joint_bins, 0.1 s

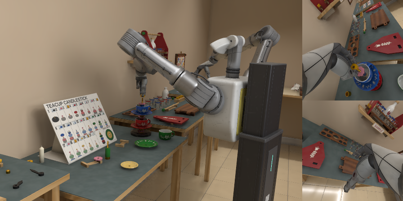R joints 7 145 -31 107 -22 29 156, 502 -487 331, 0 0 -100, 100 0 0, 104, tips 9 -10 133, 25 112 135, 7 113 135, -11 113 131. L joints 119 46 -107 108 90 -32 46, 644 -33 257, -1 -2 -100, -70 72 0, 18, tips 15 -31 134, 26 -65 136, 7 -66 135, -11 -46 60. Torso joints 558. Base. Camera -585 1363 570, 63 -76 -19, -76 -65 5

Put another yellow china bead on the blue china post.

128 128 128 128 128 128 128 255 128 128 128 128 128 128 128 128 128 128 128 128 127 128 128 128 126 129 129 8 128 128 128 128 128 128 128 128 128 128 128 128 128 128 128 128
